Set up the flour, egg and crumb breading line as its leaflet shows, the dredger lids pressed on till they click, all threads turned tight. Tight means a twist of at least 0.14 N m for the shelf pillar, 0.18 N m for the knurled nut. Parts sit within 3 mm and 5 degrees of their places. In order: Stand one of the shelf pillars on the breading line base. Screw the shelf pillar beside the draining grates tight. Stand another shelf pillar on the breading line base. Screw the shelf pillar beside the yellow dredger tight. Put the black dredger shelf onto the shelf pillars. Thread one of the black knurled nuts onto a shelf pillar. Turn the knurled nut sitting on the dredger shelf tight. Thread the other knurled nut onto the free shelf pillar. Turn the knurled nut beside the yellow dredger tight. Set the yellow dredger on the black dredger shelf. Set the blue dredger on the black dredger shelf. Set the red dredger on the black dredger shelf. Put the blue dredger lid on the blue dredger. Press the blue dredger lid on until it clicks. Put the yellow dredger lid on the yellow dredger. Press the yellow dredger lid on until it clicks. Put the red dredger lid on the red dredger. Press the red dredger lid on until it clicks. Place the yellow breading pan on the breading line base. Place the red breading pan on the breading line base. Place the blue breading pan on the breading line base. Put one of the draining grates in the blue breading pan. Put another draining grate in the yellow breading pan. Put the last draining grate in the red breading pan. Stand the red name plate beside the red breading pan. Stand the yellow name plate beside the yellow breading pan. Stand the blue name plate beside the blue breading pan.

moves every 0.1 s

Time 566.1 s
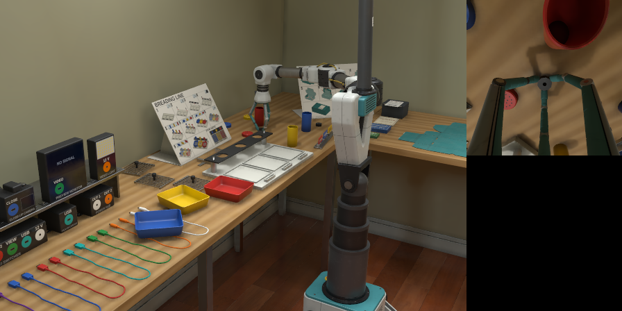C520 R535728963500600500598500482026t500482698i517510699m483510699e610647912

Rt500511497i484491495m516491495
Rt500510497i485491495
R501490498t500511497i483490494m517491494
R500476498
R497459493500496500500t500510497i484491494m516491494
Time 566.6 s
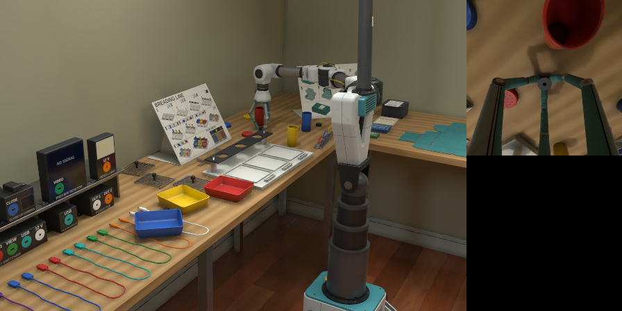C520 R535726963500600500598500482026t500482698i517510699m483510699e610646912

R492446485500490500500m515492494
R484446470500480500500e497474498
R474456454500469500500m516492494e493479497
R465471440500459500500t500511497
R460485432500452499500i483491494m517491494
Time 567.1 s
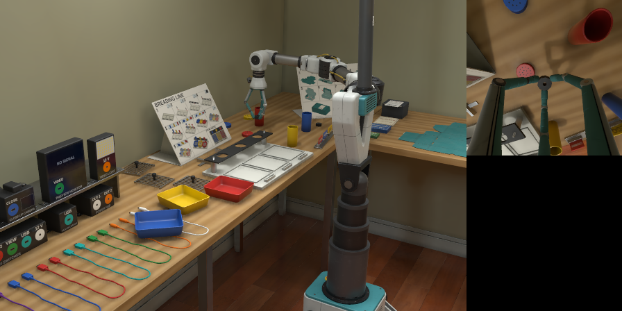C520 R529708953499600500600501507026t500482698i517510699m483510699e609636912

R458493428500449499500i482491494
R457495426500448500500
R458496425500448500500i483491494
R459496425500448500500
R461497424500448500500t500509497i483493494m517493494
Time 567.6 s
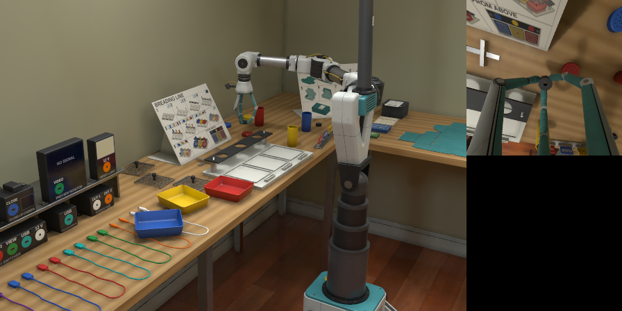C520 R510705921500600501563499578025t500484698i518508699m482509699e598635908

R463497423499448500500t500507498i483496495m516495495
R466497422499449500500t500506498i483497495m515496495
R469497420499449500500t500505499
R472497419499449500500m516496496e466498479
R474497419499449501500m518495495
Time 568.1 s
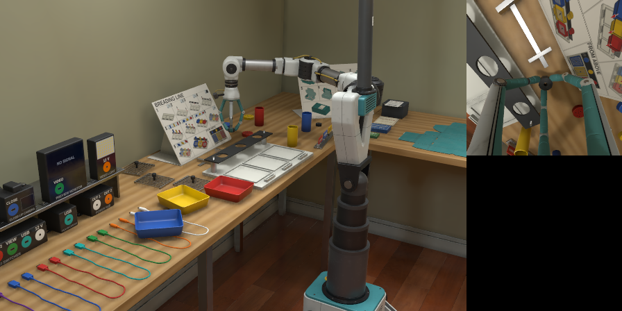C520 R496705888500600500493500600025t500484698i518510699m482510699e584635900

R477497418500449501500m517496495
R479496418500449501500t500504499i485497495m516496495
R482496416500449500500t500502500i485497496m515497496
R484496416500450500500i486498496m514497496
R485497416500450500500t500501500
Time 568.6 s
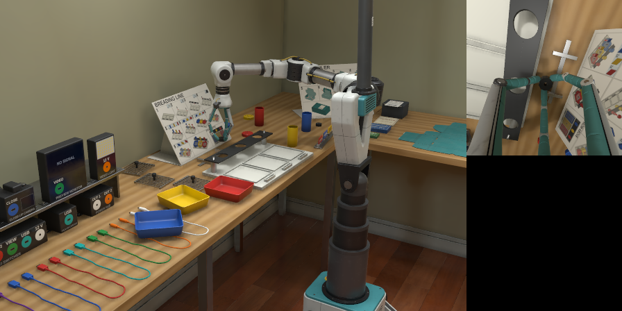C520 R487704854500600500427500569026t500484699i518510699m482510699e569634888

R486498416500451500500t500501500i487498497m513498497
R486498419500452500500t500499500i489498497m512499497
R487498424500455500500m511499497
R489497436499462500500i491499498m510499498
R492498451499471500500t500503499i492496498m508495498
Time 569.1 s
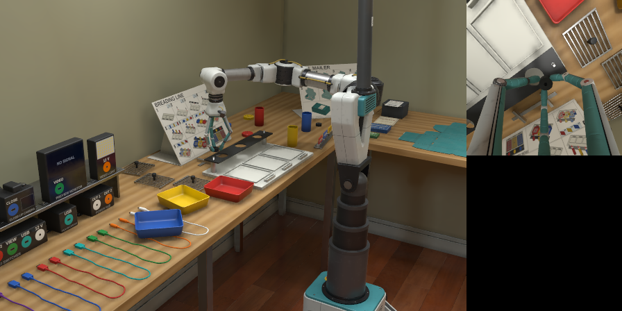C520 R481703824500600500401500514027t500483699i518510699m482511699e555634871

R495498468499481500500t500505498i490495497m510494497
R498499483
Rm511496497
Ri489495497m512496497
Rt500505499i487495496m513495496
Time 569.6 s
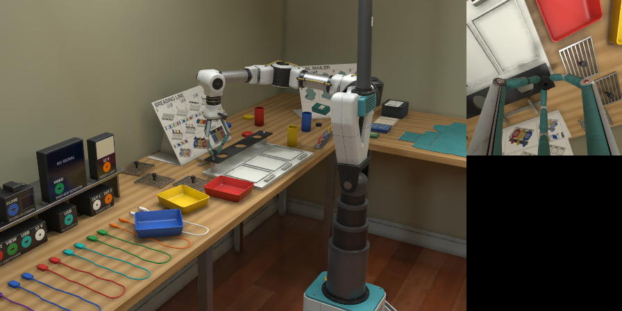C520 R480703813500600499400500492026t500484698i519509699m481509699e552634866

Rm513495496
hold
R500499499501500500500
Rt500504499i488496497m512496497
Ri489497497m511497497
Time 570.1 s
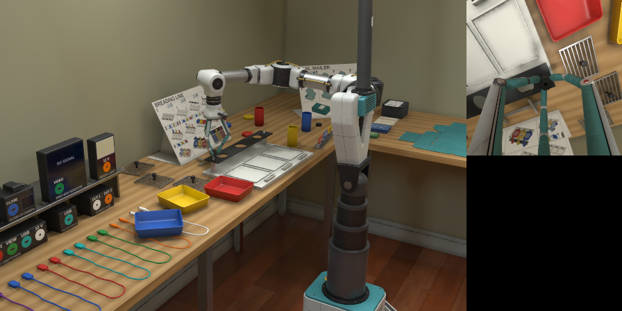C520 R480703813500600500400500492026t500484698i519509699m482509699e552634866

Rt500503499
Ri490498497m510497497
hold
hold
R501500499i489497497m511497497
R502501499i488496497
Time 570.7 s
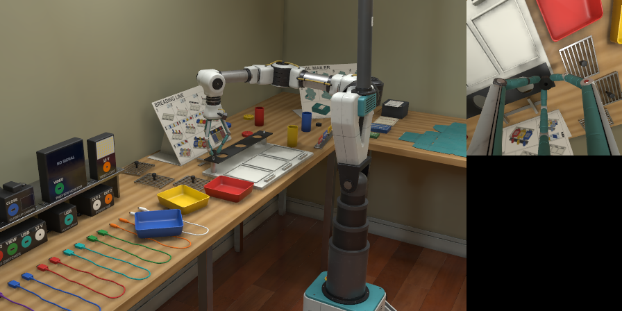C520 R480703813500600500400500492026t500484698i519510699m482510699e552634866

R502503499t500504499m512496497
R502504500
R502505500i488497497m512497497
R501505499t500503499i489497497m511497497
R501505499t500502500
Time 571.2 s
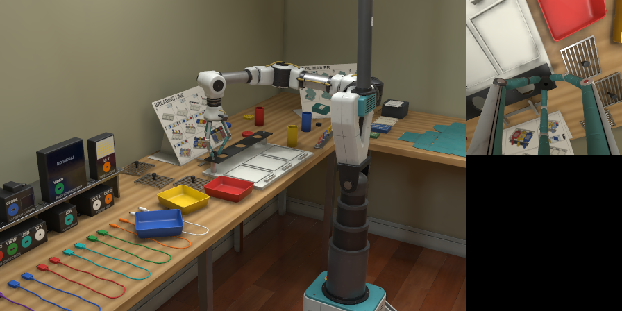C520 R480705814500600500400500492026t500484698i519510699m482510699e552635867

R501505499i490498497m510497497
R501505499
R501505499t500501499m509498497
R500505499i492499498m508498498
R500505499t500499500m507499498
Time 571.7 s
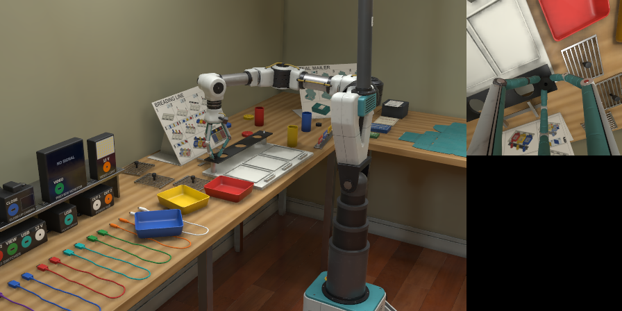C520 R480707814500600500400500492026t500484698i518510699m481510699e552637867

R500504499t500502500i489497497m511497497
Rt500507498i484495495m516495495
R500499499t500508498i483494495m517494495
Ri484495495m516495495
Rt500506498
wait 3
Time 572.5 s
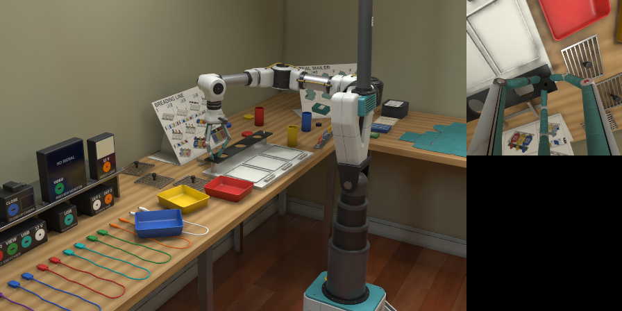C520 R480708814500600500400500492025t500484698i518510699m482510699e552637867

R501500498500523500500
R501500497500547500500
R500500497500566500500t500505499i485496496m514495496
R500500497500572500500
R499500497500573500500
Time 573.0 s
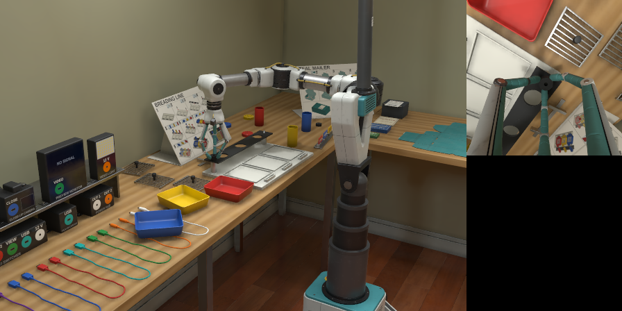C520 R480708813500600500414500551025t500484698i519509699m482511699e552637866

R499500497500573500500t500504499i485497496m513495496
R499500498500573500500t500503499i486498497m512495497
R499500498500573500500t500502499i487499497m511495497
R499500499500574500500m510496497
R499500499500574500500t500502500i488499497
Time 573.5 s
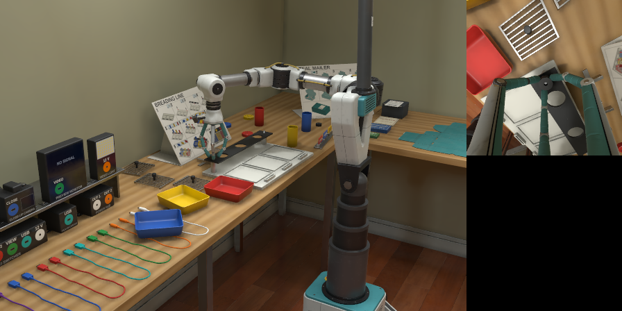C520 R479708813500600500513500599026t500484698i519509699m482510699e551636866

R499500499500574500500t500503499i486498496m512495497
R499500500500573500500t500505498i483497495m513495496
R499500500500573500500i485498496m512495497
R500500500500573500500t500504499
R500500500500573500500t500507498i481497495m516494495
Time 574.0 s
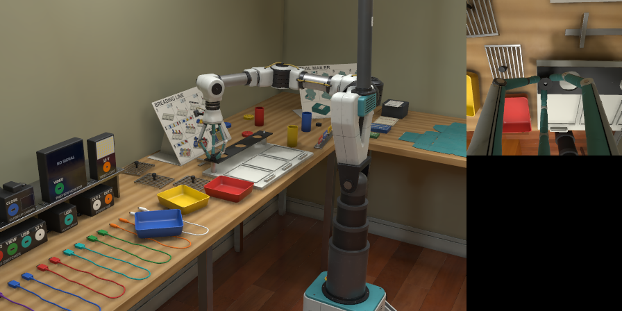C520 R478708813500600500593500538026t500483698i518509699m482510699e551636865

R501500500500573500500t500508498i480496494m518493495
R501500500500574500500m517493495
R502500500500574500500t500507498i481497495m516494495
R502500500500574500500t500506498i482497495
R502500500500573500500i483498495m515495495
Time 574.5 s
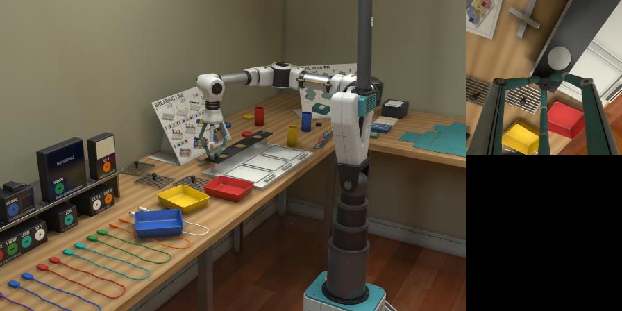C520 R479708814500600500578500438025t500484698i518509699m482509699e552635866

R502500500500573500500t500505499m514495496
R503500500500573500500
R503500499500573500500t500506498m515495495
R503500499500573500500
R502500498500573500500t500505499i485497496m515496496e501495500
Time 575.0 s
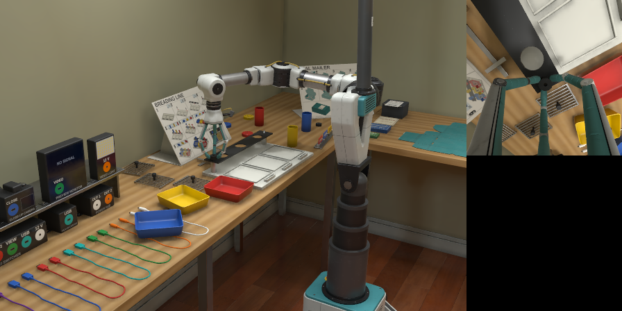C520 R480708815500600500485500401025t500484698i517510699m481510699e552634867

R502500498500570500500t500503499i489497497m512497497
R501500498500550500500t500501500i496499499m504499499
R501500498500528500500t500499500i501500500m499500500
Rt500499500i501501500
Rt500498500i501502500m498500500
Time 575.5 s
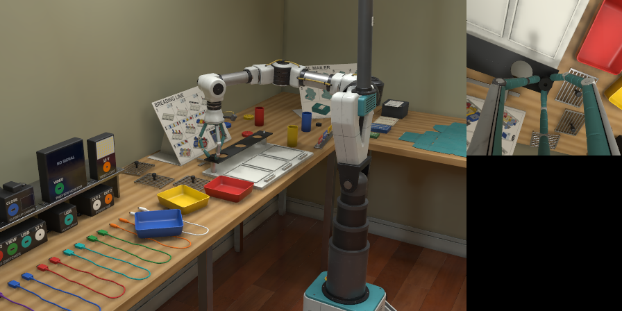C520 R480708814500600500435500424029t500482698i519510699m480511699e552633867

Rt500497500i501502500m498501500
Rt500494500i503503500m496502500
Rt500494500i503502500m497503500
Rt500495501m499502500
Rt500497501
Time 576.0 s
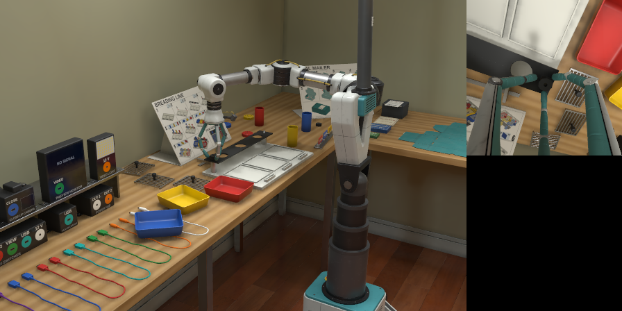C520 R480708814500600500435500424040t500475699i522513699m476513699e552633867

R500499499500496500500t500498501
R499498498500476500500
R499497496500452500500
R499497496500434500500
R500497497500427500500i501500501
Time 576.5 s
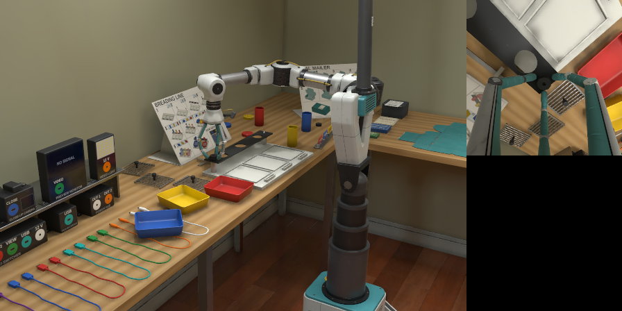C520 R479708814500600500482500402041t500473700i523513699m476513699e552633866

R500498498501425500500
R500499499501425501500
R500499498500425501500
R501499498500425500500
R501499499500424500500
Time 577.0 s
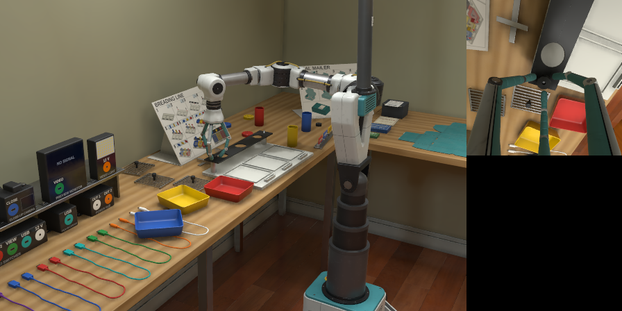C520 R479708814500600500579500438041t500473700i524513700m476513699e552634866

R500499499501424500500
R500499499501424500500
R500499499501425500500
R501500499500425500500
R501500498500425500500
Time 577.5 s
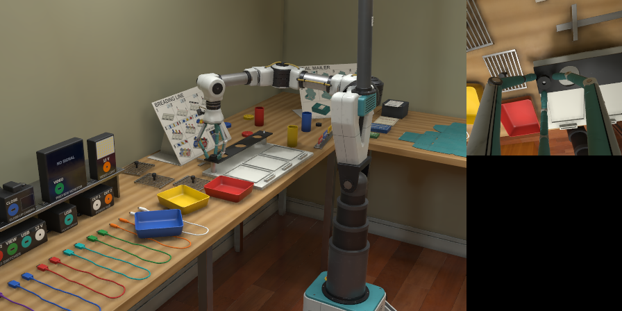C520 R479708814500600500591500541041t500473700i524513700m476513699e552635866

R501499498500425500500
R501499498500425500500
R500499498500424500500
R500499499500424500500
R500499499500424500500
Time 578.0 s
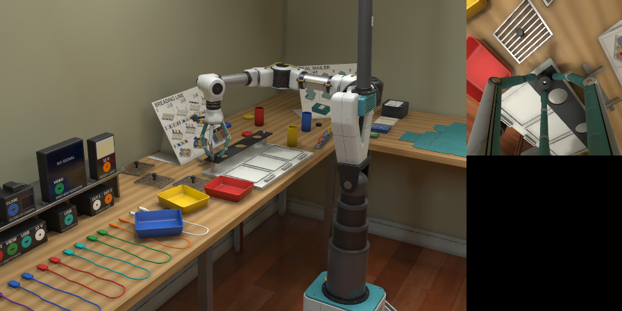C520 R479708814500600500506500600041t500473700i524513700m476513699e552636866

R500499499500425500500
R501499499500425500500
R501499499500425501500
R501499499500425501500
R500499499501425500500t500503500i497498500m502499501
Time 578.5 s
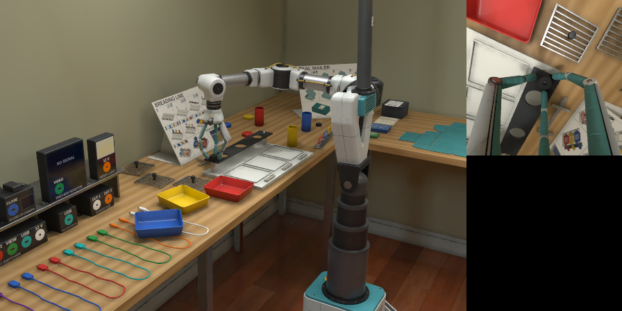C520 R479708814499600500414500552041t500474700i524513700m476513699e552637867

R500499499501424500500t500505500i495497500m504498501
R500499498501428500500t500505500i495497500m504498500
R501499498500449500500t500504500i496498500m505497500
R501499498500472500500t500507498i491495497m510495497
Rt500514495i482489493m518490493
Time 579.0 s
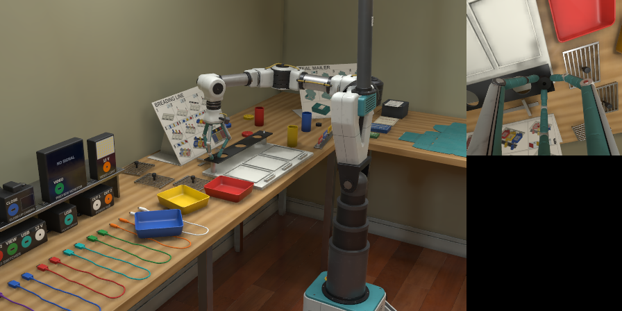C520 R479708814500600500403500477027t500481699i517511700m482510699e552637866

Rt500511496i484490494m515492494
Rt500508498i487492496m513494496
hold
R500498499500513500500t500508498
R500499499500536500500
R500499498500558500500
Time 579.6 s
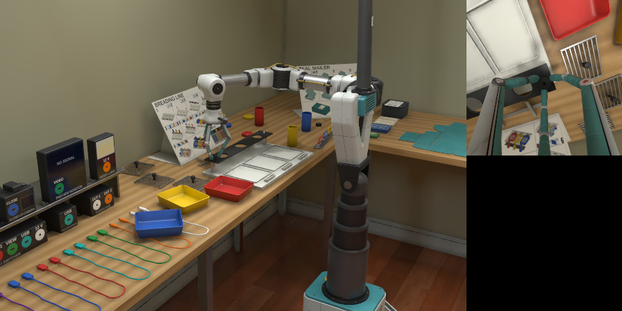C520 R479708814500600500400500498026t500481699i518509700m483510699e552637866

R500499498500571500500
R500499498500575500500t500508498i487494496m511494497
R500499498500575500500
R500499498500575500500
R500499498500575500500
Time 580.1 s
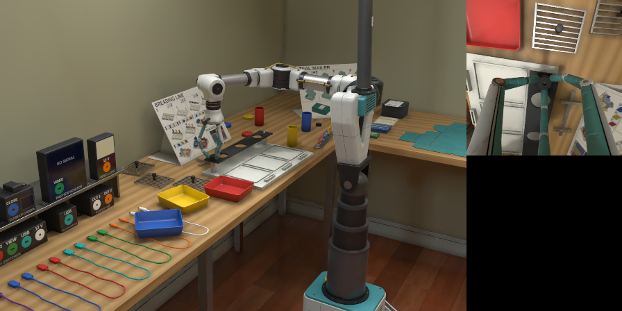C520 R479708813500600500450500586027t500481699i517510700m483510699e551637866

R500499498500576500500
R500499499500576500500t500507498i488495496m510493496
R500499499500576500500t500506498
R500499499500575500500
R500499499500575500500m511494496
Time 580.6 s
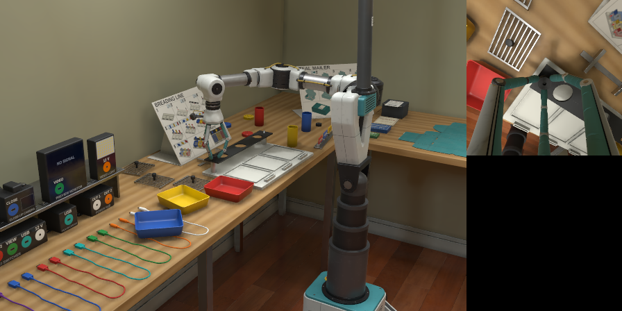C520 R479708814500600500544500590027t500481699i517510700m483510699e551637866

R500499499500576501500t500508498i486493495m512493496
R500499499500576501500t500509497i485492494m513492495
R500499499500576500500i484492494e500497500
R500499499500575500500
R500498499500576500500t500510497i483492494m515492494
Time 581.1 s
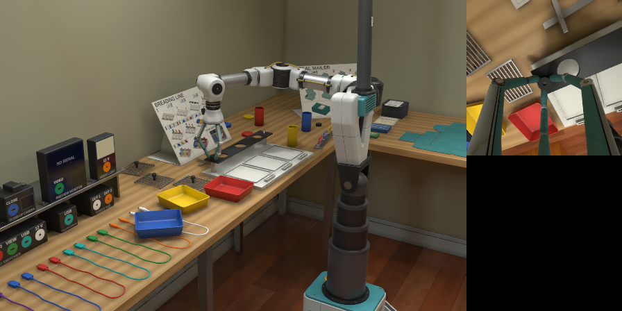C520 R479708814500600500600500503026t500482698i517510699m483510699e551636866

R501498499500576500500t500511497i482491494m517490494
R501499499500576500500i481491493
R501499499500575500500
R501498499500575500500
R501498499500575500500
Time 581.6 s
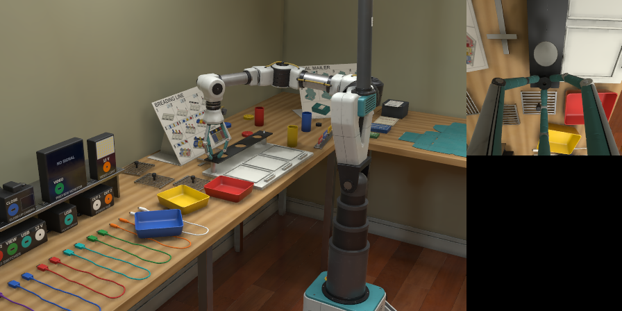C520 R479708814500600500539500408026t500482698i517510699m483510699e552635866

R501498499500576500500
R501499498500576500500
R501499498500576500500
R501499498500563500500t500505498i491496497m508496497
R501498499500539500500t500501500i500500501m500501500
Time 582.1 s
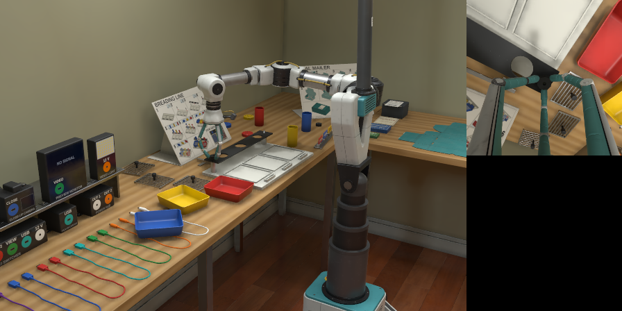C520 R479708814500600500441500419027t500481698i517510699m482510699e552634866

Rt500499500i501501500m499501500
R500499499500505500500t500499500i501501500m499500500
Rt500498500i501501499m498500500
R500499498t500497500i502501500m498501500
Rt500495500i503502500m496502500
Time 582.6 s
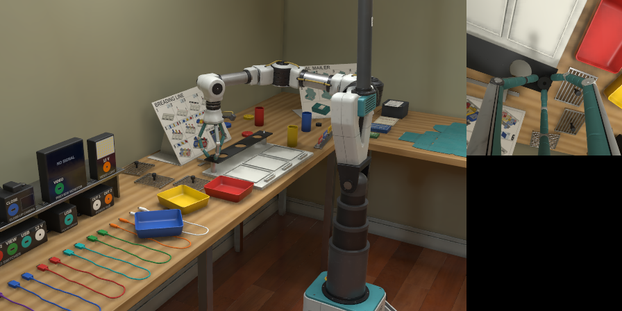C520 R479708814500600500435500424032t500478699i520512699m480511699e552634866

Ri503502500m497502500
Rt500497501
hold
R500499499500487500500
R500499498500464500500
R500499498500442500500
